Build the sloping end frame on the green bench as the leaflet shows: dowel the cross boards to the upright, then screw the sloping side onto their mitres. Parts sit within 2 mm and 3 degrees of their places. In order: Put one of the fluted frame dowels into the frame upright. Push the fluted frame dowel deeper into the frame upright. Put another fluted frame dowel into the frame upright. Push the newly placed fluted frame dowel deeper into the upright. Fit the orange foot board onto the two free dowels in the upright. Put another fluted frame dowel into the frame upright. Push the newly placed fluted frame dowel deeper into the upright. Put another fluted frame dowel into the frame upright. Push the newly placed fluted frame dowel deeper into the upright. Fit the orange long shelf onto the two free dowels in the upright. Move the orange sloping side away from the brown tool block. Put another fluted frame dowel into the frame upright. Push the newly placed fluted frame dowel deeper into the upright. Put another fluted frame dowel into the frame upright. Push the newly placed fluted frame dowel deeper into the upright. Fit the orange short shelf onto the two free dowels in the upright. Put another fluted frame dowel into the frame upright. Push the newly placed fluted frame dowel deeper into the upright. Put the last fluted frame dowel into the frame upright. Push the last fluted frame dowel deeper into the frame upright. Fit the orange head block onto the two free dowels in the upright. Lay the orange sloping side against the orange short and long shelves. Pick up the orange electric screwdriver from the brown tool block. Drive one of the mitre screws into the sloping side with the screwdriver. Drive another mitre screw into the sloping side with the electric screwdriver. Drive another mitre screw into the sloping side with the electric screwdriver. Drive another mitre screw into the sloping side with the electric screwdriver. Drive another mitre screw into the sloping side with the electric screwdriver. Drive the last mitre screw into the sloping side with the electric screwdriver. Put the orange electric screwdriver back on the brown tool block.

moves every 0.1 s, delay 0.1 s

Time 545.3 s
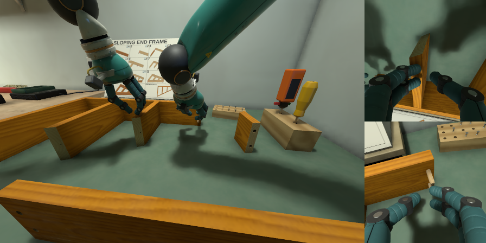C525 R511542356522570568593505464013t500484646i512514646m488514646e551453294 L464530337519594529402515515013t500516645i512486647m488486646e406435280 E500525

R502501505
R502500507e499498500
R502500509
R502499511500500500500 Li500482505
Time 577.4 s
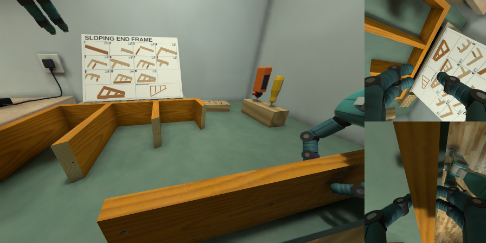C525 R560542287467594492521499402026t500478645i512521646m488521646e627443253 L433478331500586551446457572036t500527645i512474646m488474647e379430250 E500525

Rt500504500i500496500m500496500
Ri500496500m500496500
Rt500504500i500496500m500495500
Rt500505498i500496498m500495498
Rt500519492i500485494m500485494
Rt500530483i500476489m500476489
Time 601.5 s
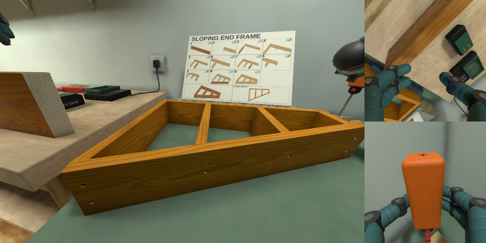C525 R665509368586522545546501411035t500474644i512527646m488527646e610458278 L413486321500594535451470582044t500531645i512470647m488470647e371435239 E500525

hold
hold
R499501500
R499497500
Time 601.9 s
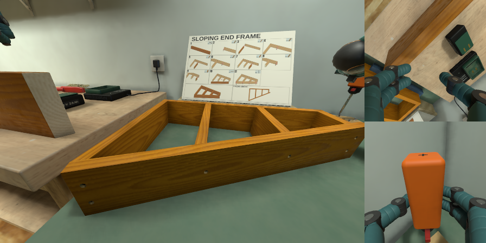C525 R665509369586522545546501411035t500474644i512527646m488527646e610458278 L413486321500594535451470582044t500531645i512470647m488470647e371435239 E500525

R500494500
R501489500
R500484499500500499500
R500482499
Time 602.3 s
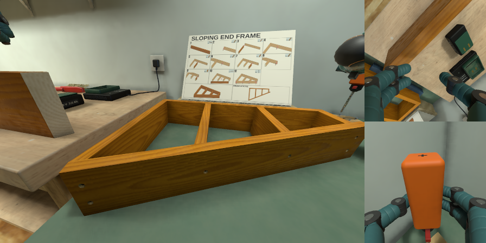C525 R665506368586523545546501411035t500474644i512527646m488527646e610456277 L413486321500594535451470582044t500531645i512470647m488470647e371435239 E500525

R500481500
R500480500
R499482500
R500486499
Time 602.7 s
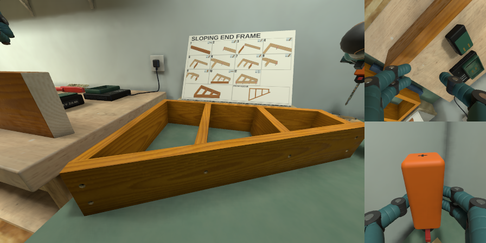C525 R665498368586522545546500411035t500474644i512527646m488527646e611452275 L413486321500594535451470582044t500531645i512470647m488470647e371435239 E500525

hold
R500498500
hold
hold
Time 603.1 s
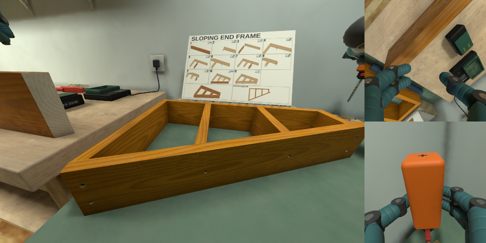C525 R665495368586522545546500411035t500474644i512527646m488527646e612450274 L413486321500594535451470582044t500531645i512470647m488470647e371435239 E500525

R500506500
R500514499
R500518500
R500517500
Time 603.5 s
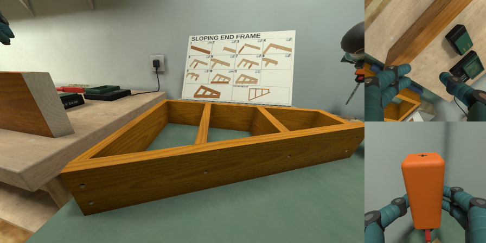C525 R665500368586522545546500411035t500474644i512527646m488527646e612452275 L413486321500594535451470582044t500531645i512470647m488470647e371435239 E500525

R500516500
R500515499501500500500
R499511500
R499507500
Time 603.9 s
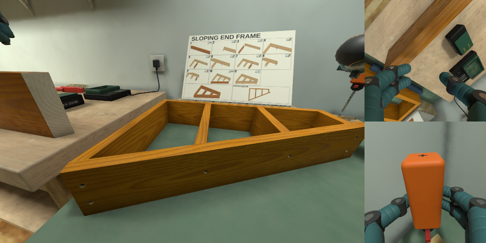C525 R665507368586522545546501411035t500474644i512527646m488527646e611456276 L413486321500594535451470582044t500531645i512470647m488470647e371435239 E500525

R500504500
R500504499
R500503500
R500502500
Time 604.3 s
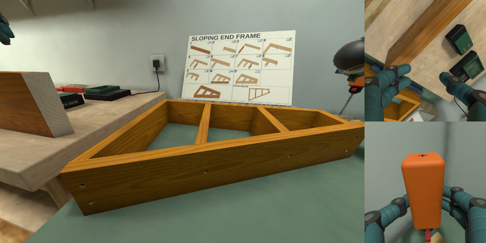C525 R665509368586522545546501411035t500474644i512527646m488527646e610458277 L413486321500594535451470582044t500531645i512470647m488470647e371435239 E500525

hold
R499502499
R499503500
Rt500533485
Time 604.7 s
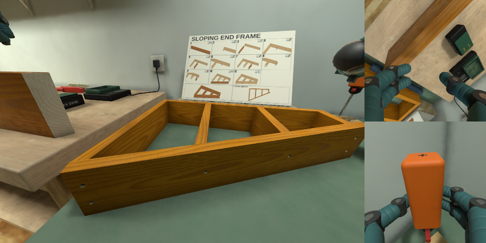C525 R665509368586522545546501411035t500474644i512527646m488527646e610458277 L413486321500594535451470582044t500531645i512470647m488470647e371435239 E500525

R500504501
hold
R500503500
hold
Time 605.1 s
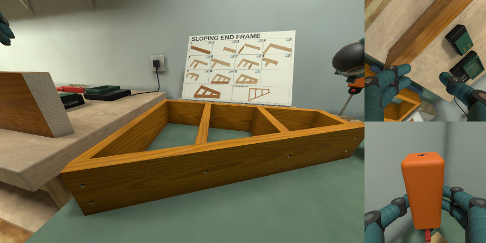C525 R665509368587522545546501411035t500474644i512527646m488527646e610459277 L413486321500594535451470582044t500531645i512470647m488470647e371435239 E500525

hold
hold
hold
hold
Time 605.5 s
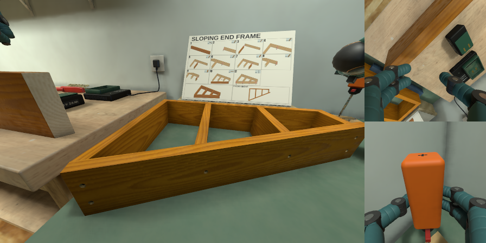C525 R665509368586522545546501411035t500474644i512527646m488527646e610459277 L413486321500594535451470582044t500531645i512470647m488470647e371435239 E500525

hold
hold
hold
hold
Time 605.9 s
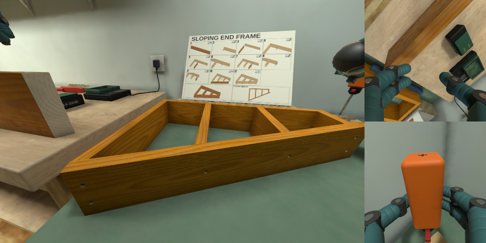C525 R665509368586522545546501411035t500474644i512527646m488527646e610459277 L413486321500594535451470582044t500531645i512470647m488470647e371435239 E500525

hold
hold
hold
hold
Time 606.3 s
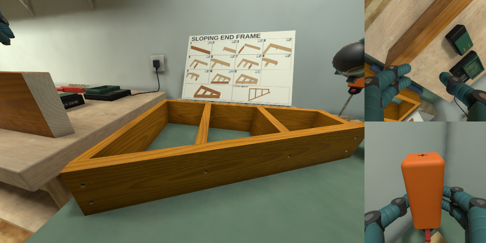C525 R665509368586522545546501411035t500474644i512527646m488527646e610459277 L413486321500594535451470582044t500531645i512470647m488470647e371435239 E500525

hold
hold
R500499500
R500496500e499494500
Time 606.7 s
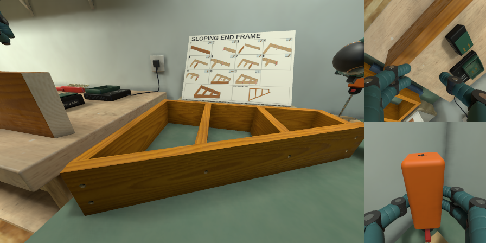C525 R665509368586522545546501411035t500474644i512527646m488527646e610459277 L413486321500594535451470582044t500531645i512470647m488470647e371435239 E500525

R500493500
R500488500500500500500
R500484499
R500482499
